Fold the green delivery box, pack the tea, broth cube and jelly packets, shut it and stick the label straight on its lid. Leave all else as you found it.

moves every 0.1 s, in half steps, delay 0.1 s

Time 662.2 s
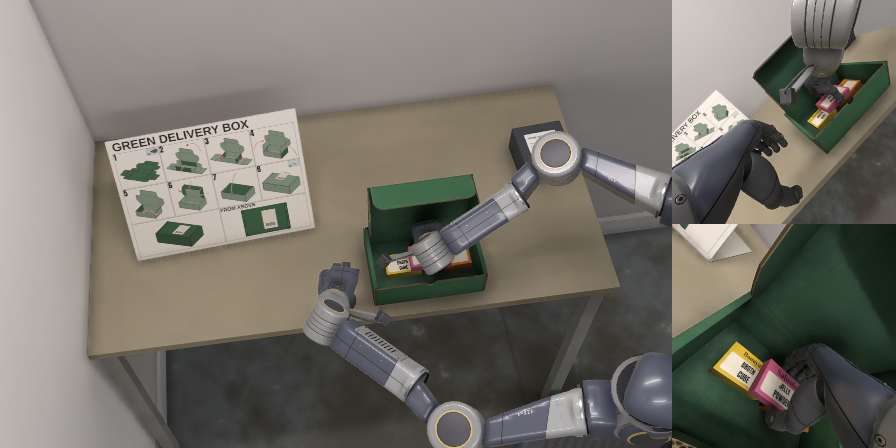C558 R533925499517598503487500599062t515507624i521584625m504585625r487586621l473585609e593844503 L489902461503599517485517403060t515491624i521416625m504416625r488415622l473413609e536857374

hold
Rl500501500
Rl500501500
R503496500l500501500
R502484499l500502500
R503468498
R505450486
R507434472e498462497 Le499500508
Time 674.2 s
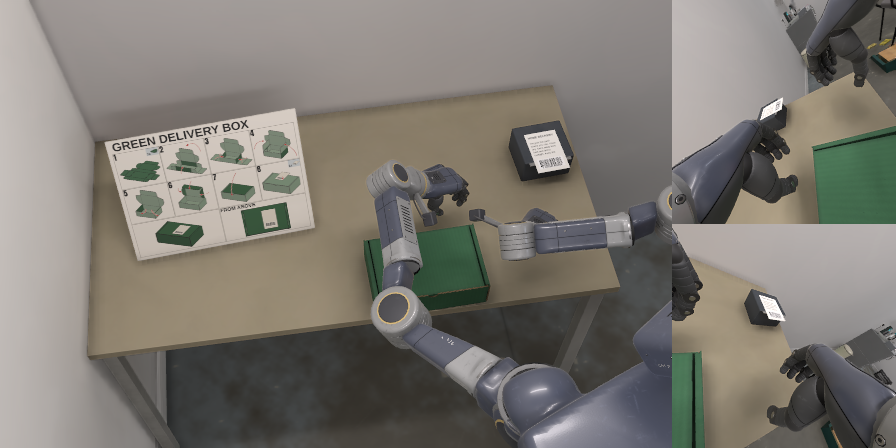C558 R588902492506600506561491579050t515514624i521579625m504580625r487580622l473582609e646842465 L548902518515599508412517455031t515476624i521430625m504430625r488429622l472427609e514855429

B493523450
B494520458
B495516466
B496512474
B498507483
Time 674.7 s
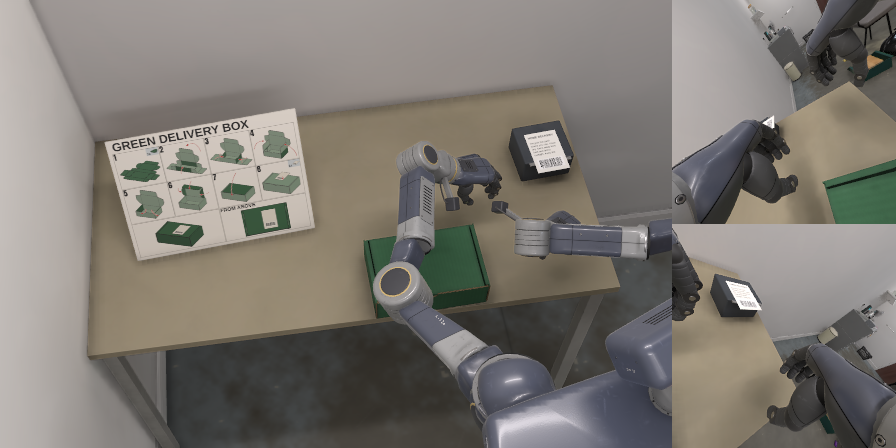C558 R598902490507600506572491569050t515514624i521579625m504580625r487580622l473582609e651842456 L562902522516598506407517469031t515476624i521430625m504430625r488429622l472427609e516855438

B499503492
hold
hold
hold
hold
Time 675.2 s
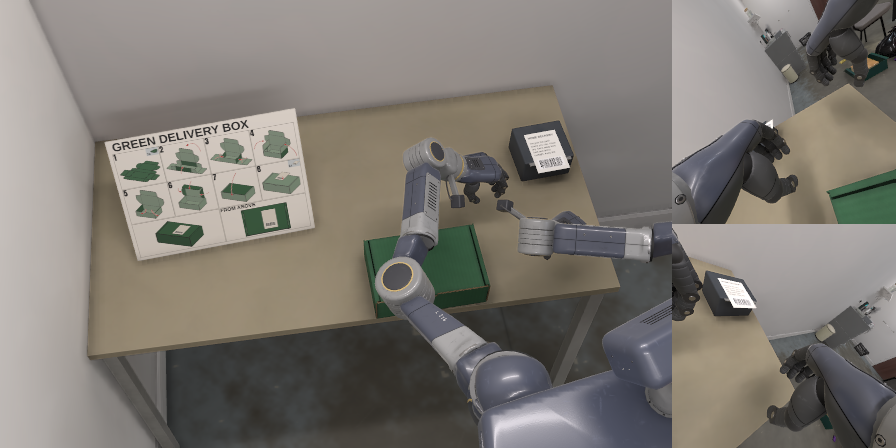C558 R600902490507600505573491567050t515514624i521579625m504580625r487580622l473582609e652842454 L565902522516599505406517471031t515476624i521430625m504430625r488429622l472427609e516855440

R509500531516480495500t500505500i500496501m500495500r500495500l500494500
R516502563534460489500l500490500
R522504574541452488500t500505500i500495500m500495500r500495500l500496500e540484502
R522504574541450488500t500504500i500494500m500495500r500495500l500496500
R522504574541450488500t500504500m500496500
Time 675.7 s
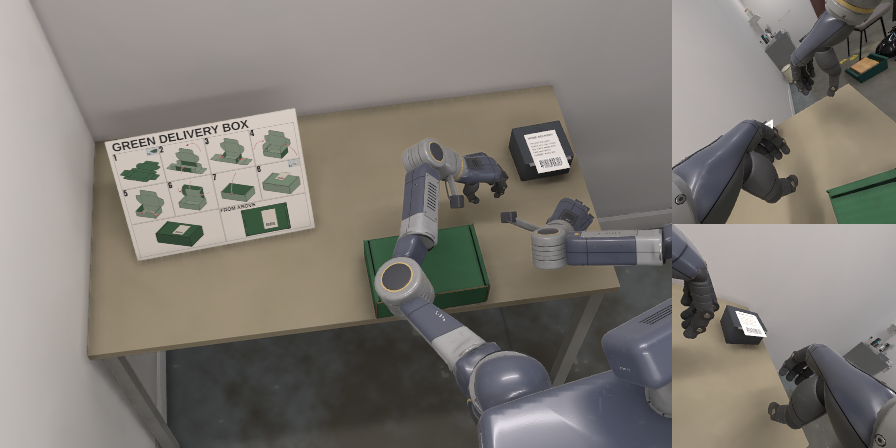C558 R603903505509594531550468581040t515519624i521574625m504574625r487575622l473575609e657840454 L565902522517598505406517471031t515476624i521430625m504430625r488429622l472427609e516855440

R520506575543448487500t500501500i500499500m500499500e543496497
R520508575543448487500t500509498i500495499m500497499e542498496 Le505502504
R522506574541450488500t500502500i500499500m500499500e548518494 Le505498504
R523510576541452488500t500506499i500496499m500498500e554548489
R520518573540456490500t500497500i500502500m500501500e549582482
